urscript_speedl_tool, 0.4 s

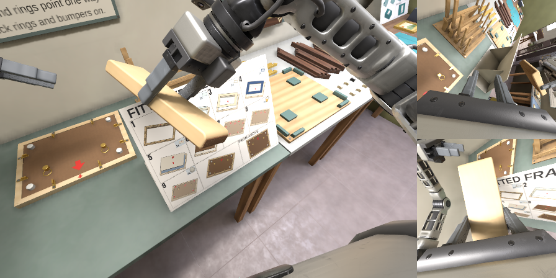R -70 199 250, -70 70 -10, 51 59 63, 71. L -330 225 337, 73 59 35, 68 -57 -46, 36. Base. Head -16 51. Camera 531, 0 78 63, 100 0 0

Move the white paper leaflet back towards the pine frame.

speedl(in_tool([0.027, 0.248, -0.184, -0.60, 0.29, 0.24]), a=5) # right
rq_move(113) # right
speedl(in_tool([0.066, 0.198, 0.192, -0.91, 0.04, -0.18]), a=5) # left
rq_move(171) # left
set_base([0.000, 0.000, 0.000])
set_head([0.00, 0.00])
